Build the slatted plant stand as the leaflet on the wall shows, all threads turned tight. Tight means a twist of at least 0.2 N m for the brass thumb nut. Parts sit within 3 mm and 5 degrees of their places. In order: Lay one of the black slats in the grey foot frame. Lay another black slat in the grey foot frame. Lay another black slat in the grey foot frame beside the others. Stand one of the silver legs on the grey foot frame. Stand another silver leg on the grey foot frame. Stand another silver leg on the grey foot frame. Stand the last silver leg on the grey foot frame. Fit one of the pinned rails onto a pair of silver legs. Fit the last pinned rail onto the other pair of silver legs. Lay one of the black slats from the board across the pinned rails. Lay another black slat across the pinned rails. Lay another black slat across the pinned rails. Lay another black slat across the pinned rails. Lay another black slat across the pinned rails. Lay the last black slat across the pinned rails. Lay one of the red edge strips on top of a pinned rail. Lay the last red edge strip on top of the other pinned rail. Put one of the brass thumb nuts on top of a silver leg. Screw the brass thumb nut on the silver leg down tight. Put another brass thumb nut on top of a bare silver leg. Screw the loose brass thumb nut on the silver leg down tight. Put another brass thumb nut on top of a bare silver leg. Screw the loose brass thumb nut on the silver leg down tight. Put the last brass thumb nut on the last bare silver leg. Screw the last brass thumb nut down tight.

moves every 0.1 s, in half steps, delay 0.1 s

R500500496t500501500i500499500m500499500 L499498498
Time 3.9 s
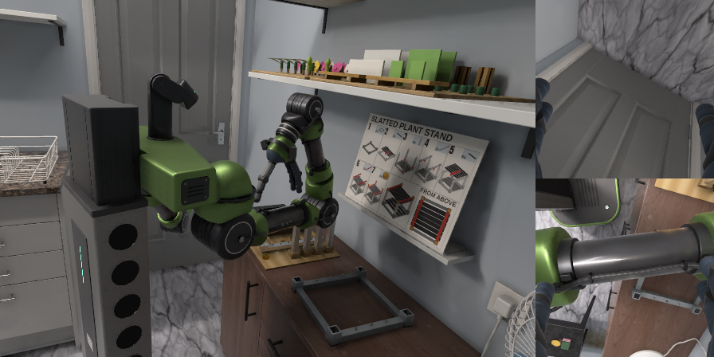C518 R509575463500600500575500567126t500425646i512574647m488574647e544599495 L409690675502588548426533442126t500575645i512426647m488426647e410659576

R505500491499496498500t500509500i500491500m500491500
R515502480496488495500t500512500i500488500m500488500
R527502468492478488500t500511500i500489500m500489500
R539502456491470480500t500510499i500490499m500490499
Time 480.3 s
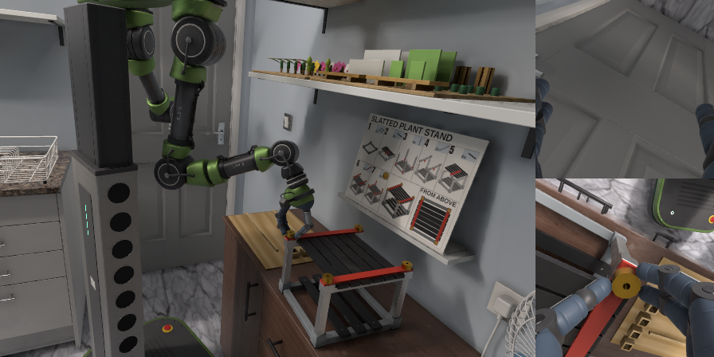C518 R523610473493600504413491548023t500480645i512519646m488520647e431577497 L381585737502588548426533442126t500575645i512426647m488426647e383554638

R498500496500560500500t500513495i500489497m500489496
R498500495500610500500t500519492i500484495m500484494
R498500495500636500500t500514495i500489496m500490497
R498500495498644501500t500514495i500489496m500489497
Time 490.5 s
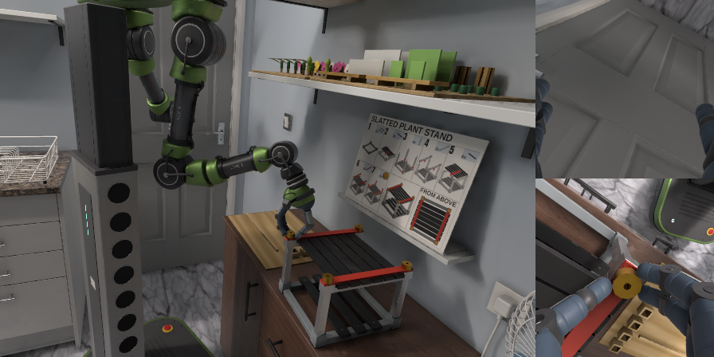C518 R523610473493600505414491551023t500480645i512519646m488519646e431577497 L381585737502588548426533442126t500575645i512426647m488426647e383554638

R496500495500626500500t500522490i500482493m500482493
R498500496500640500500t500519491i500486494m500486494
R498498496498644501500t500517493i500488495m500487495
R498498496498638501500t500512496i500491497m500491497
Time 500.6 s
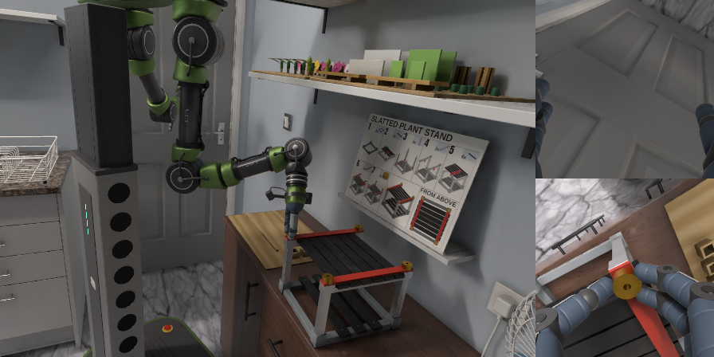C518 R522610473501600508510492599018t500482644i512517646m488517646e441578494 L381585737502588548426533442126t500575645i512426647m488426647e383554638

Rt500497500i500503500m500503500
Rt500497500i500504500m500503500
hold
Rt500498500i500503500m500503500
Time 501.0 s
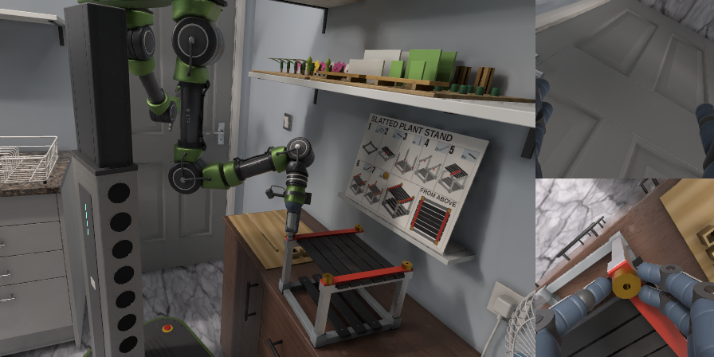C518 R522610473502600508517492598024t500479645i512520646m488520646e442578494 L381585737502588548426533442126t500575645i512426647m488426647e383554638

Rt500498501m500503501
R501502497500492500500t500498501i500502501m500503501
R501502497500454500500t500498501
R501502497500408500500
R501500497500374500500t500499500i500501500
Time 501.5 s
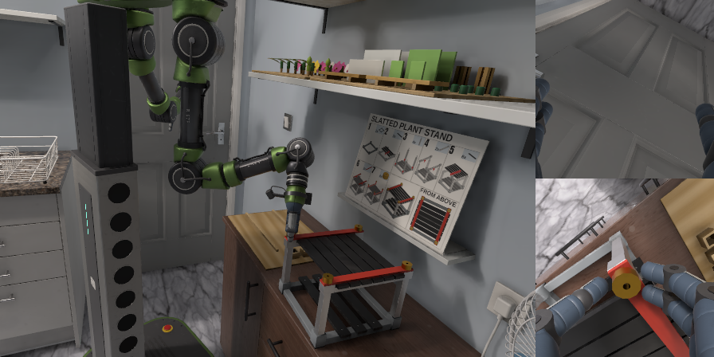C518 R523610473501600508510492599030t500476645i512523647m488523646e442578494 L381585737502588548426533442126t500575645i512426647m488426647e383554638

R501500497500360500500t500504500i500495500m500496500
R501498497499356498500t500505500i500494500m500495500
R502498499501364497500t500505500
R501500497500404496500t500503499i500497499m500498499
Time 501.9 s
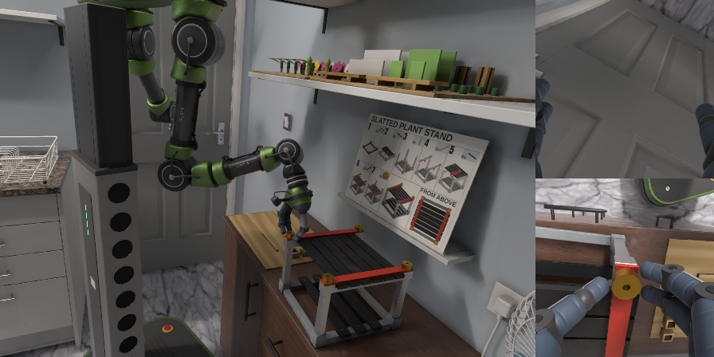C518 R523610473493600506430491570024t500479646i512520647m488520647e432577497 L381585737502588548426533442126t500575645i512426647m488426647e383554638

R501500497501456497500t500509497i500493498m500494498
R500500496499528498500t500511496i500492497m500493498
R498500495500588500500m500493498
R498500495500626500500m500493498
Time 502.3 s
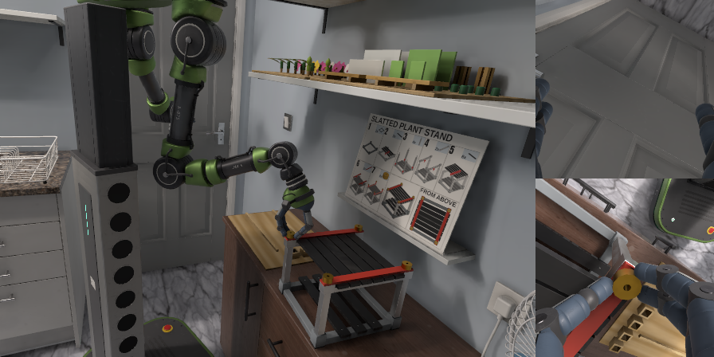C518 R523610473493600505414491551018t500482645i512517646m488518646e431576497 L381585737502588548426533442126t500575645i512426647m488426647e383554638

R498500495500642500500
R498498496498644501500t500506498i500495499m500495499
R498498496498638501500t500505499i500497499m500496499
R498498496498598501500t500502500i500499500m500499500
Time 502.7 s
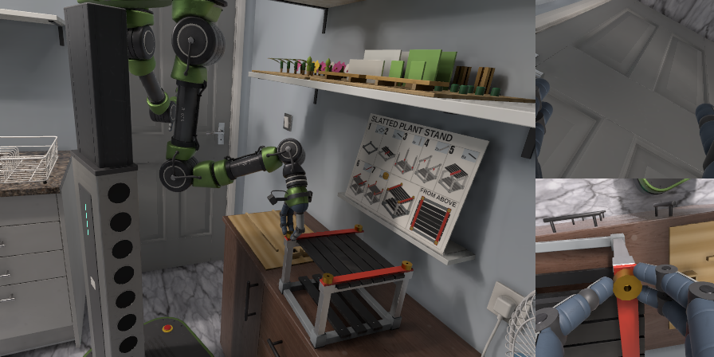C518 R522610473498600509474491596017t500482645i512516646m488517646e437578495 L381585737502588548426533442126t500575645i512426647m488426647e383554638

R499500498498554501500t500499500i500501500m500501500
R499500498t500498500i500502500m500502500
R501500497501496502500t500497500i500503500m500503500
R501500497503452501500t500496500i500504500m500504500
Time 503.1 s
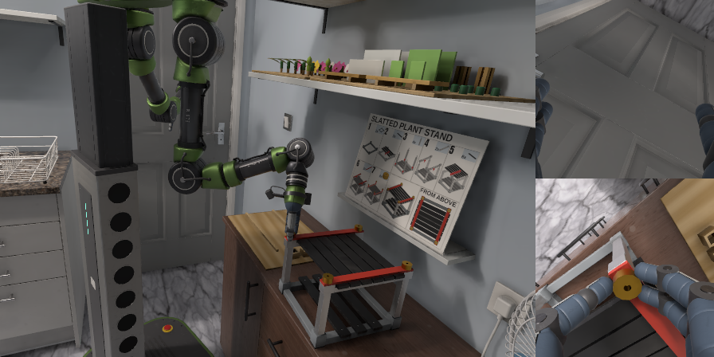C518 R522610473502600508518492598021t500481645i512518646m488519646e442578494 L381585737502588548426533442126t500575645i512426647m488426647e383554638

R503500497502406499500m500503500
R502500499502374499500i500503500
R502500499499360498500t500504500i500496500m500496500
R502498499499358498500
